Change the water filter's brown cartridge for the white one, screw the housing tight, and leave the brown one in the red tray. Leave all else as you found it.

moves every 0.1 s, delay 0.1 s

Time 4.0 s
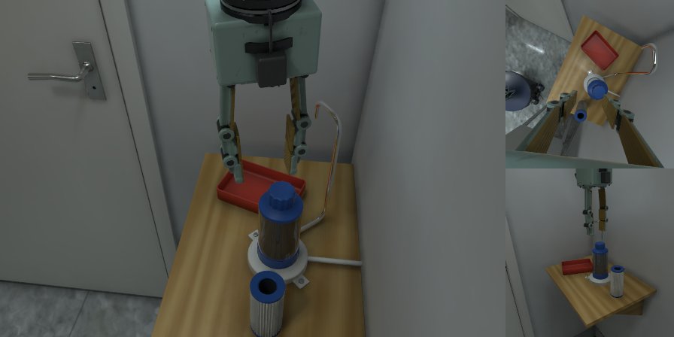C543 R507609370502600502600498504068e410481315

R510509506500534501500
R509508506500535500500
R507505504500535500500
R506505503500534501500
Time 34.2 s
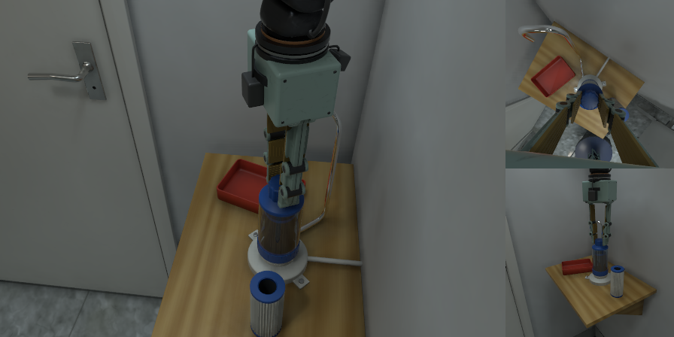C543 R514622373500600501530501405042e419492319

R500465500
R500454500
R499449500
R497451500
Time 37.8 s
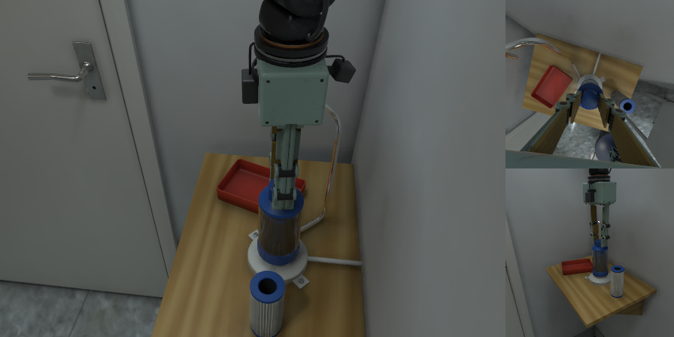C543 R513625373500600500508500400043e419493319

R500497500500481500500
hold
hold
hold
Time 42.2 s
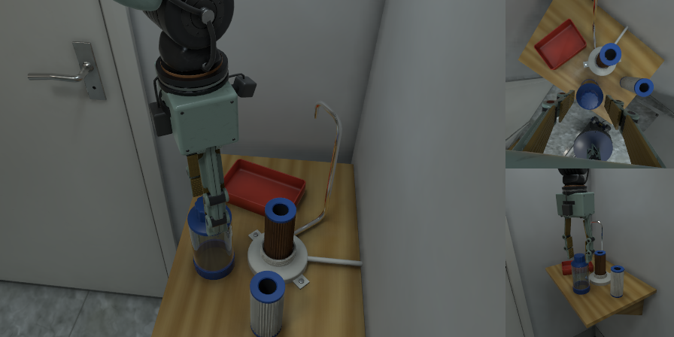C543 R483634371500600500536500407080e404478319

R500490500
R501482499
R507478499501500498500
R515482500502500494500
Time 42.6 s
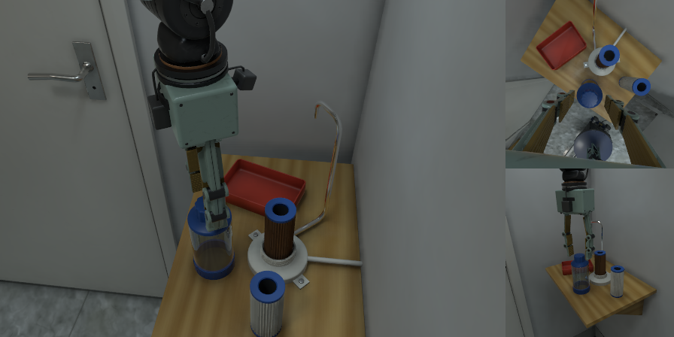C543 R484628370501600500536500407080e402475318

R525491499504500490500
R534501499506499486500
R540508499506499484500
R540513500506500484500
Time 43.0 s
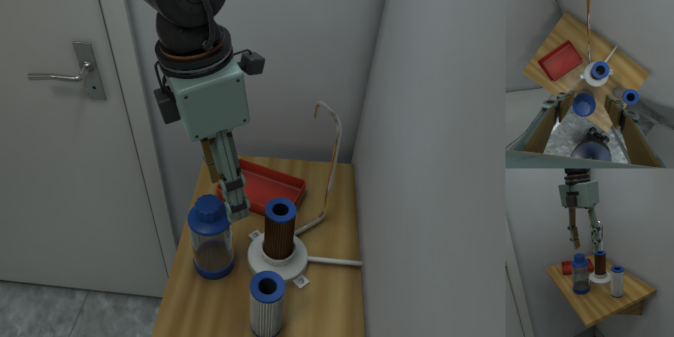C543 R496626370516598507536500407080e401472314

R535525502505500487500
R529535504503500491500
R520536505502500494500
R512531504
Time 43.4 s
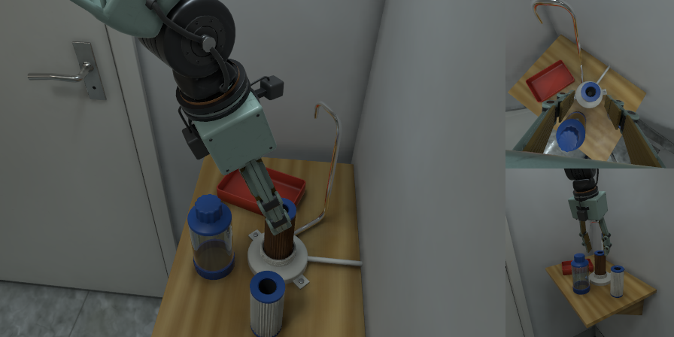C543 R509635371529595512536500407080e407478315

R508523503
R506517503500500499500
R502508501
hold
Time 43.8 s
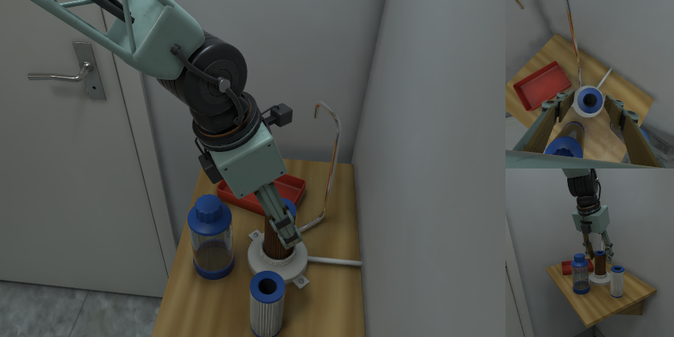C543 R513646372532594513536500407080e412485318

hold
hold
R501500500500500500468
hold
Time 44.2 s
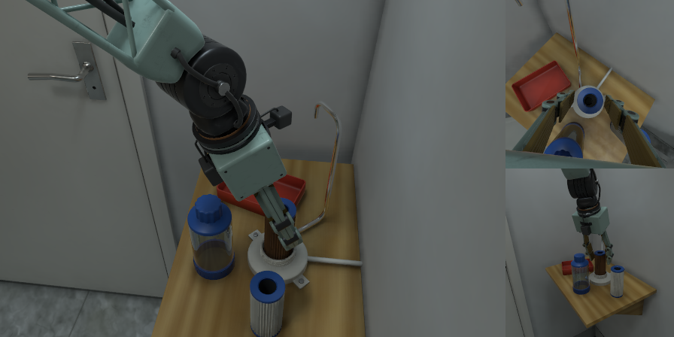C543 R513646372532594513536500407080e413485318

R500500500
hold
hold
hold
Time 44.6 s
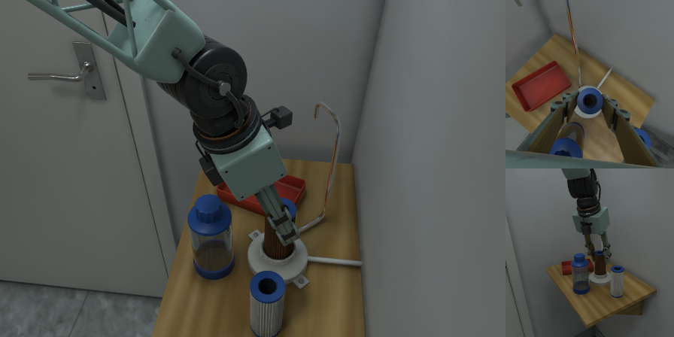C543 R513646372532594513536500407053e413485318

R500498500
R500490500500500500494
R500480501
R499471503
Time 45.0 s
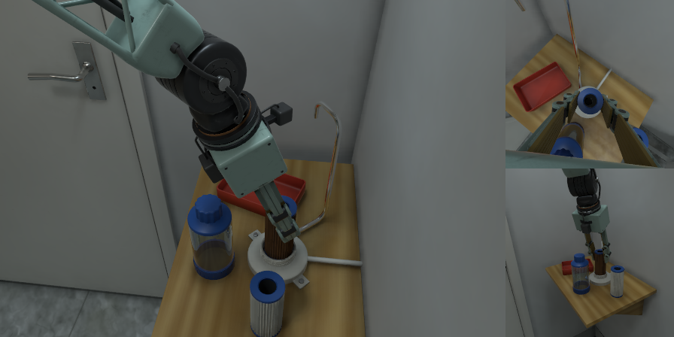C543 R513642372532594513536500407053e411483318

R499470509500499500500
R497479522500497500500
R495491534500496500500
R494500543499496500500
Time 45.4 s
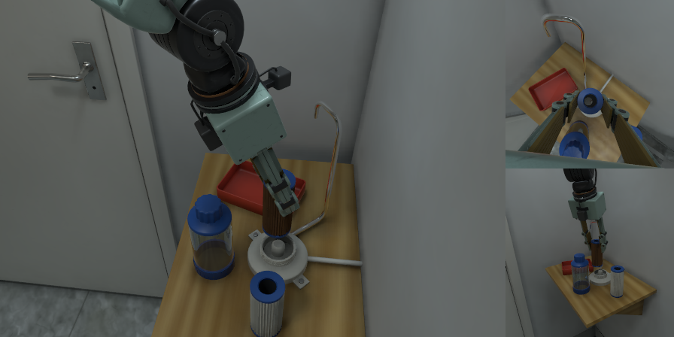C543 R512633381531594514540500408053e407480320

R492501547500495500500
R493503548501495499500
R493502547502495499500
R493503546502495499500
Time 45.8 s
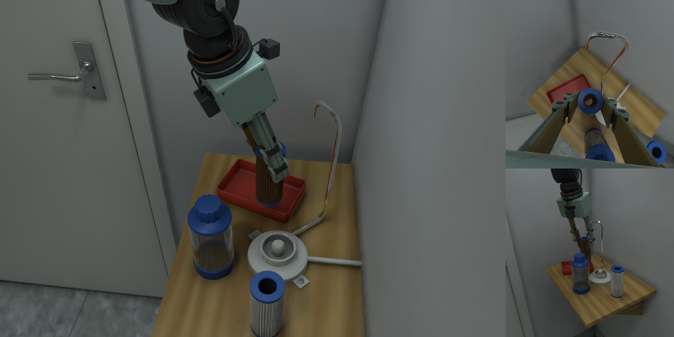C543 R509634402530594515546499411053e406487331

R494504541501495500500
R496508528
R498510514502498499500
R499506504
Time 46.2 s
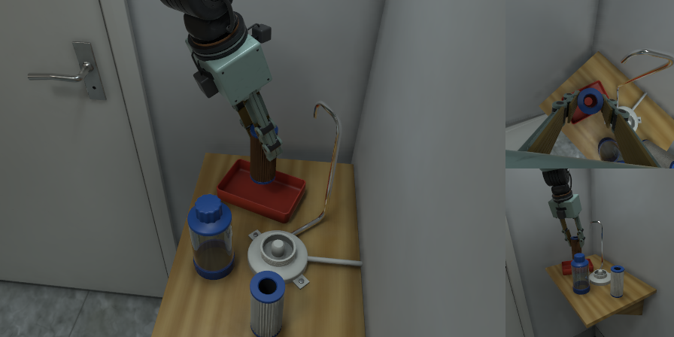C543 R507637415530594516550499413053e405492338

R499502500
hold
hold
R500511500
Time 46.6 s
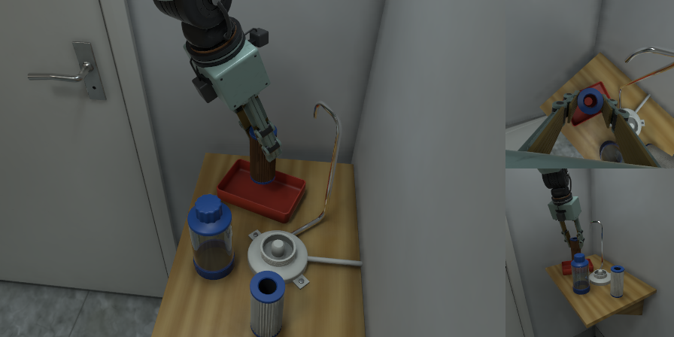C543 R507637415530594518551500414053e405492338

R500522500
R501529500500500500500
R500524500
R500518500
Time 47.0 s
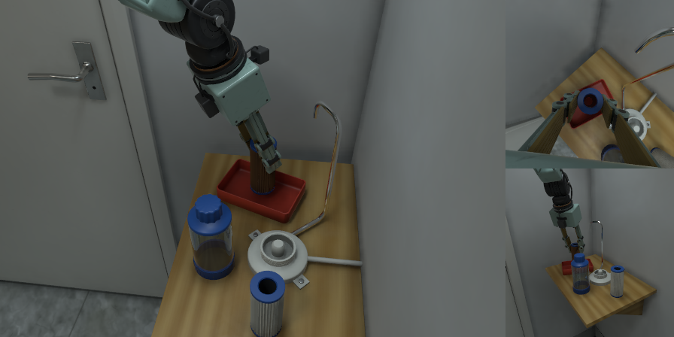C543 R507646415530594517550500414053e408496340

R500513500
R500505500
hold
hold
R500501500500500500527
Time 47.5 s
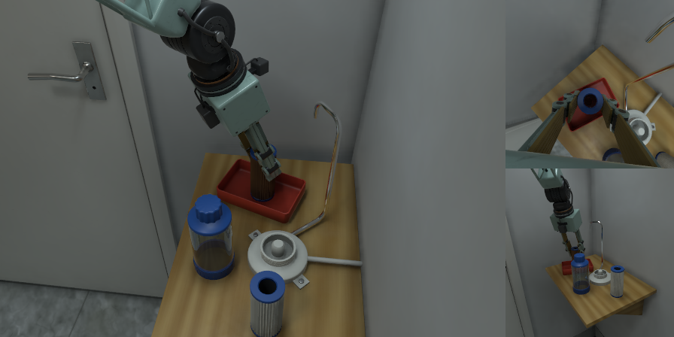C543 R507651415530594518551500414053e409499341

hold
hold
hold
hold
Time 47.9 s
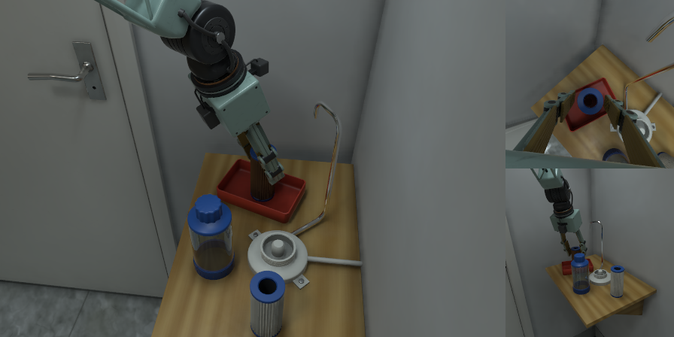C543 R507651415530594518551500414080e410499341

hold
R498495499
R495486497
R491474494
R488463492
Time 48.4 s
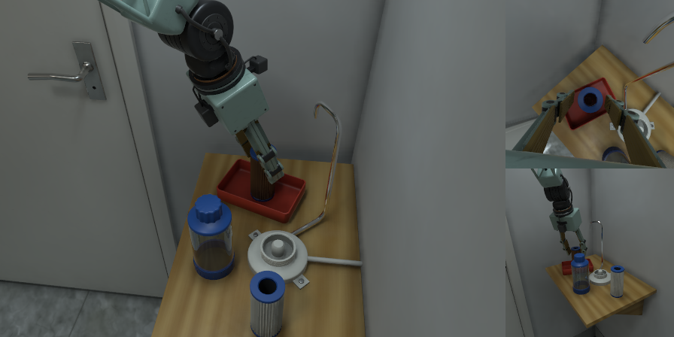C543 R505647414530594518551500414080e407494339

R488462484499501501500
R491471472499502502500
R496484462499504502500
R498493454499505502500
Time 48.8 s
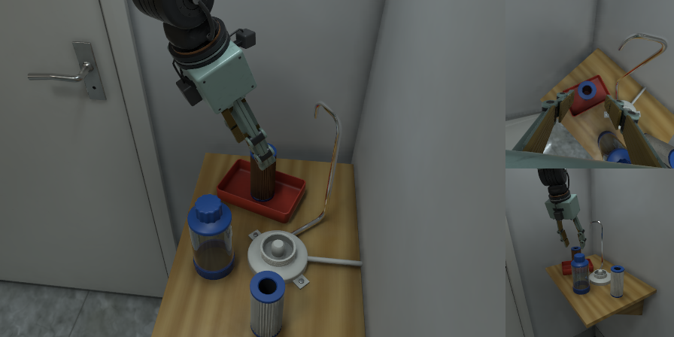C543 R501633405531594517549500413080e401482330

R499497450499506502500
R500498448499506502500
R500498449499506501500
R500499448499506501500
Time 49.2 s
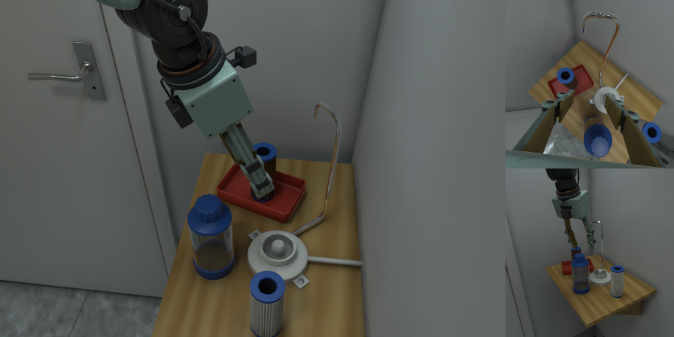C543 R500631383531594515541501409080e400474319

R500499449498505502500
R500499448498505502500
R500498449498506501500
R500498449498506501500
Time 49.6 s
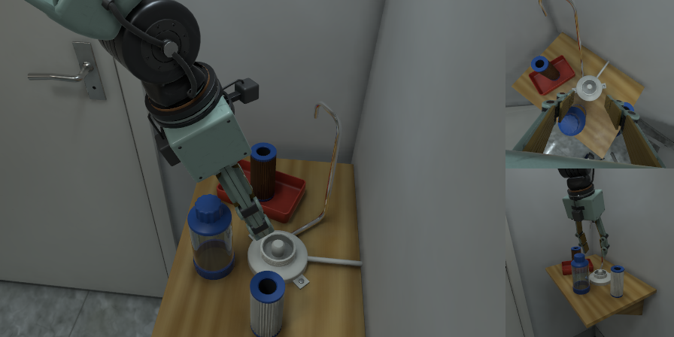C543 R500631361531594512534501406080e400468307

R500500451498506502500
R501502454498506501500
R502507465498504501500
R504512481499502501500
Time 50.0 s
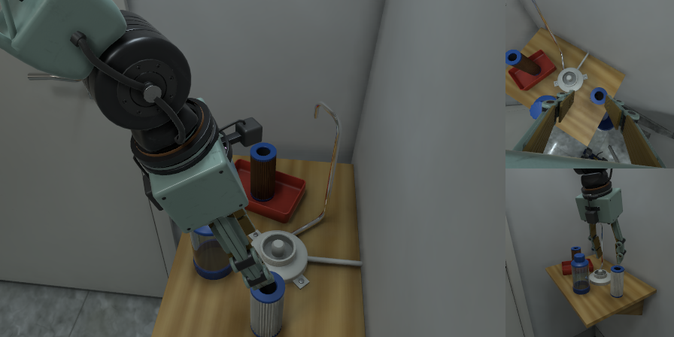C543 R500631340531595509526501404080e401465298

R504512493
R502506498498501500500
hold
hold
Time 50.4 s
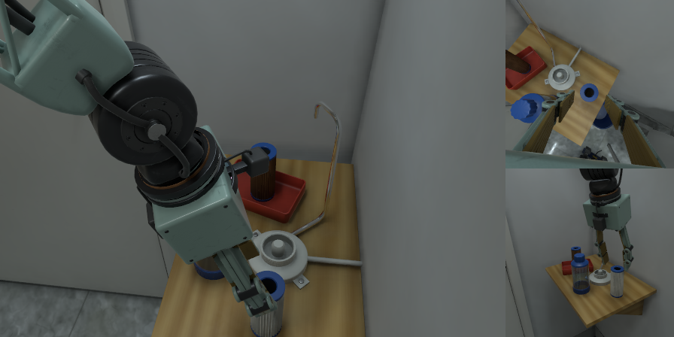C543 R501635337530595508525500403080e403467298

hold
R504511502
R507522503
R511532504
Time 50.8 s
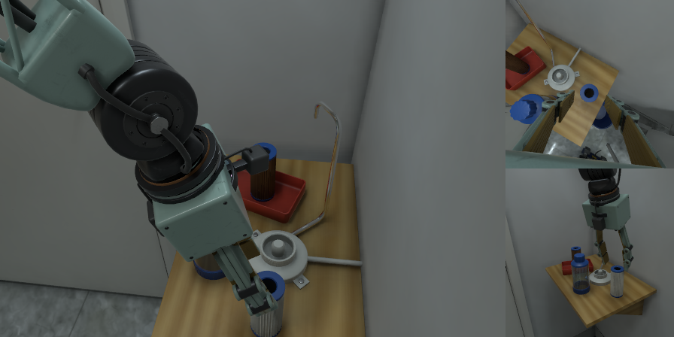C543 R502636337530595508525500403080e404468299

R511533503
R509528503
R506519502
R503508501
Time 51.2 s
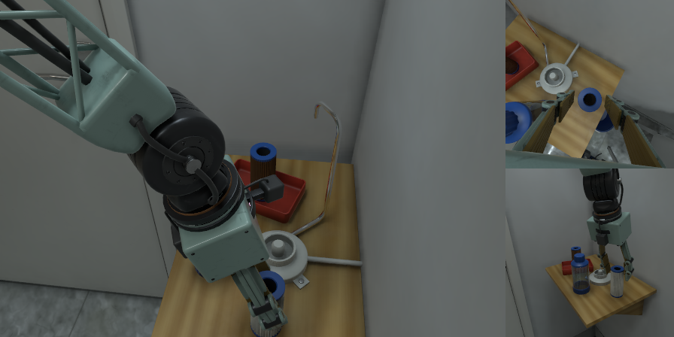C543 R507650339530595507525500403080e414479303

hold
hold
hold
R500500500500500500468
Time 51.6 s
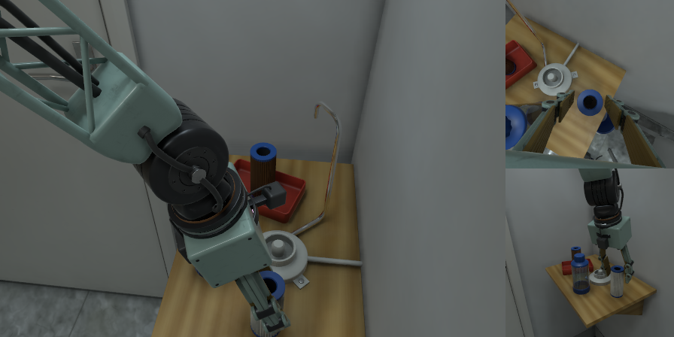C543 R507652339530595507525500403080e414479303

hold
R500500500
hold
hold
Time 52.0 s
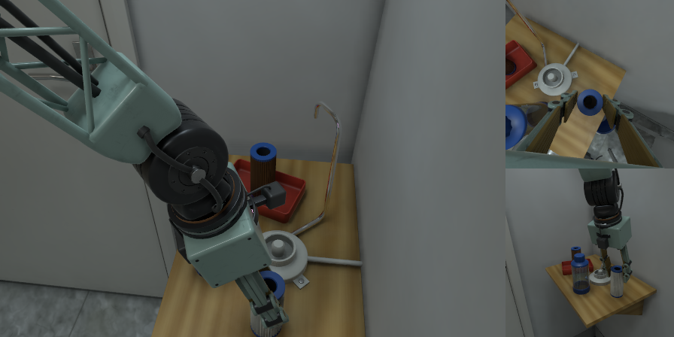C543 R507652339530595507525500403052e414479303

hold
R500498500
R500490500500500500496
R500479500
R500466503500499500500
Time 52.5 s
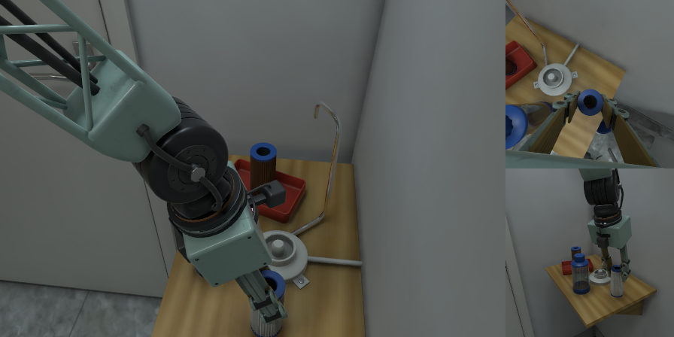C543 R507650339530595507525500403052e413478303

R502459509
R504465523500498501500
R507479536500496501500
R510493546500495500500
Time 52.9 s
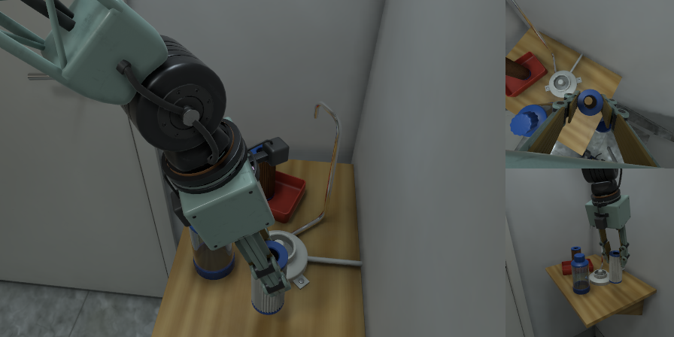C543 R508633346530595509527500404052e406472304

R510498550500495499500
R509503549501495499500
R508505544502495499500
R506509529
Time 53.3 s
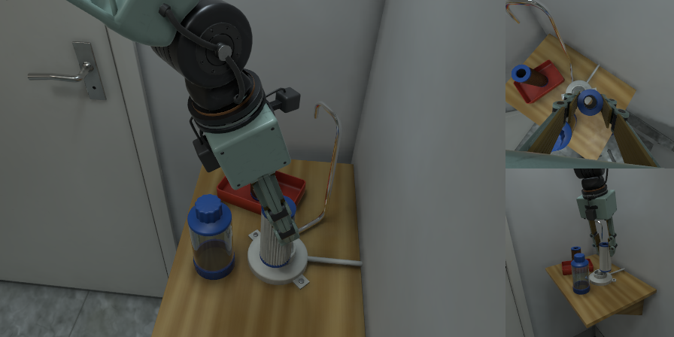C543 R512633367528596509534499406052e409479315

R503512514502498498500
R501509505
hold
hold
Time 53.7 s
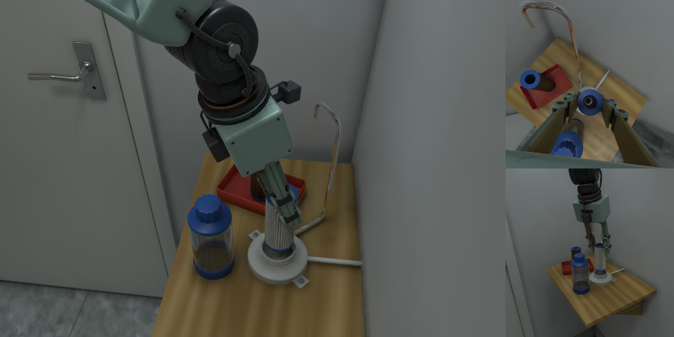C543 R514637373530595511536500407052e410482317

R499500499500500501500
hold
hold
R500505500
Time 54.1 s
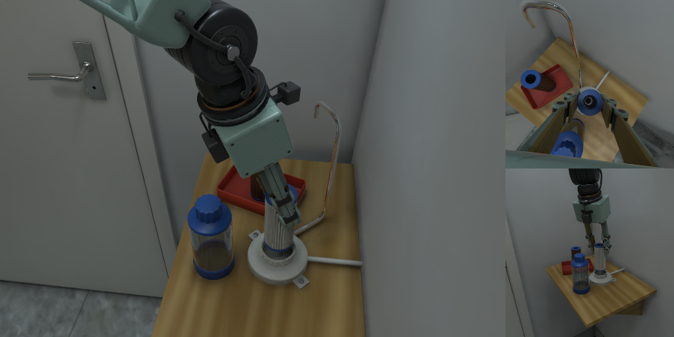C543 R514637372529595511537500407052e410482317

R500509500
R501512500
R500511500
R500512500
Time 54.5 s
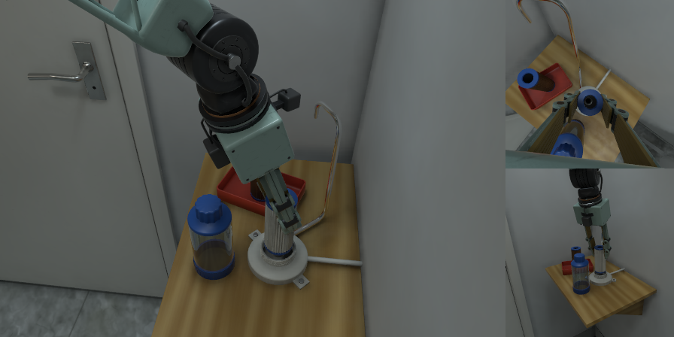C543 R514640372529595511536500407052e412483317

R499512500
R500511500
R500509500
R500505500
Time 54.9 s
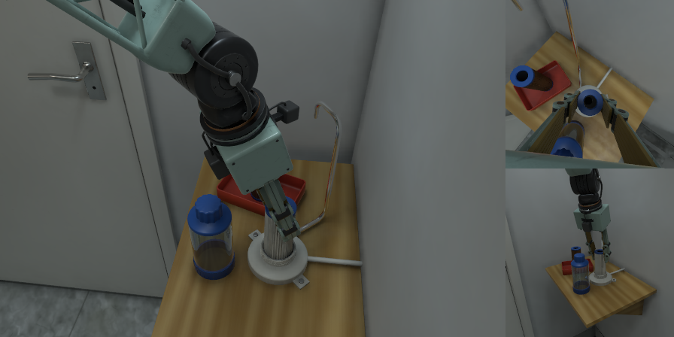C543 R514646373529595511536500407052e414487319

hold
hold
R500501500500500500524
hold
hold
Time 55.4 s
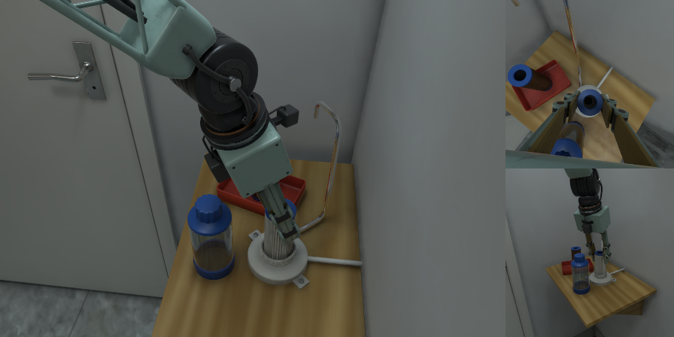C543 R514646372529595512536500407054e414487319

hold
hold
hold
R500499500
R498491499
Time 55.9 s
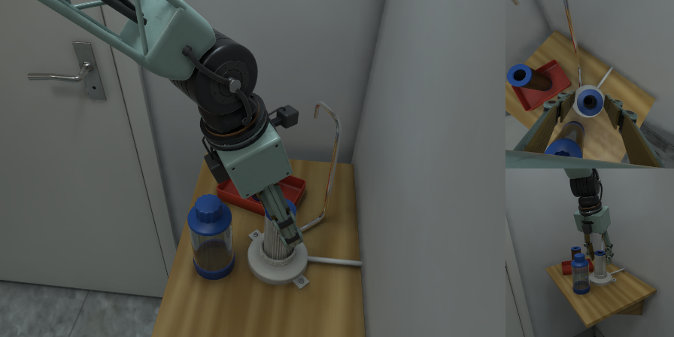C543 R514647372529595512536500407076e414487319

R494482498499500501500
R490469496499500502500
R487461495499500503492
R482458495498500505500
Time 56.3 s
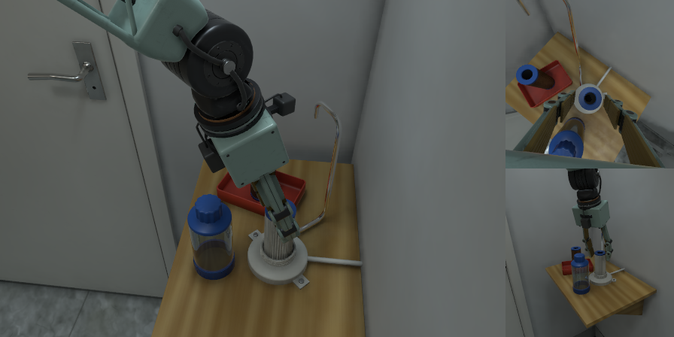C543 R511637371528596511537500407076e408479315

R476461496497500508500
R467473498496500511500
R459483500495501513500
R456493502494501514500
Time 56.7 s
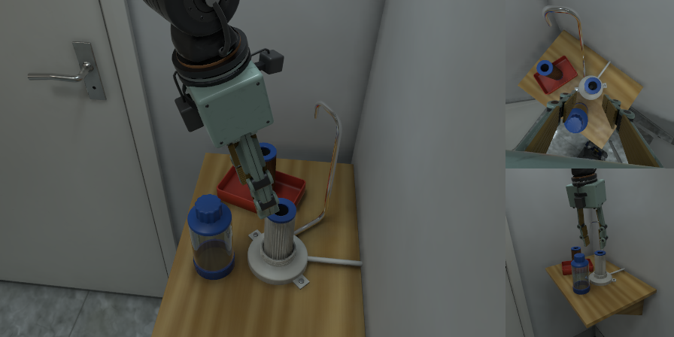C543 R498622370517598507536500407068e400471314

R460499502494500514500
R473505501496500511500
R486510500
R495509499499500504500
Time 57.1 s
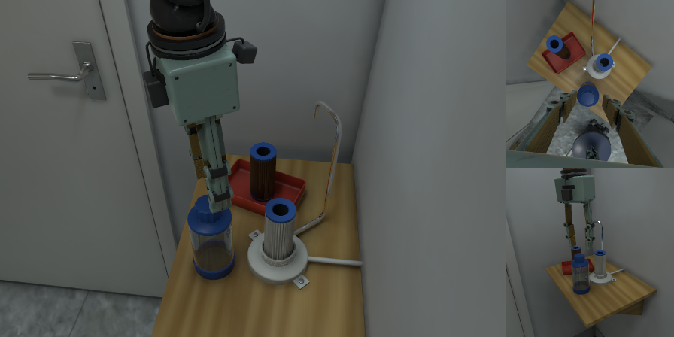C543 R484622370502600501536500407068e400472317

R498503500
hold
hold
R500508500
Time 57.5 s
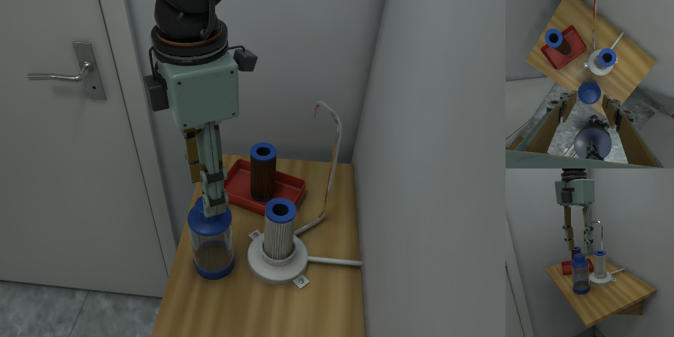C543 R483623370500600500536500407068e401473317

R500515500
R500519500
R500518500
R500516500
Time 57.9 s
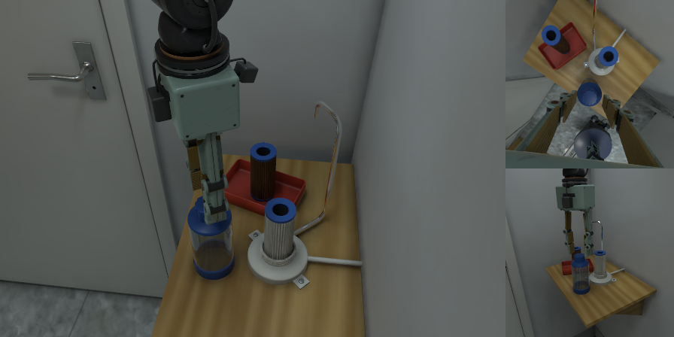C543 R483629370499600500536500407068e403477319

R500513500
R500506500
hold
hold
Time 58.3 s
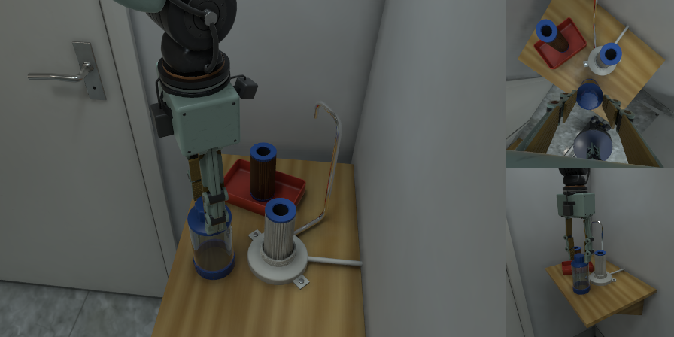C543 R483634370499600500536500407068e405478319

R500499500500500500463
R500500500
hold
hold
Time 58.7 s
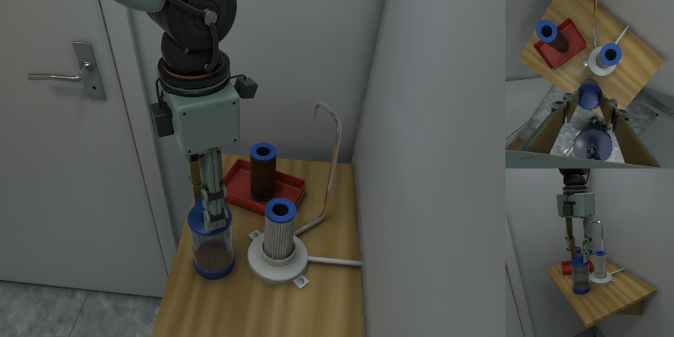C543 R483634370500600500536500407048e405478319

hold
hold
R500498500
R500491500
R500480500
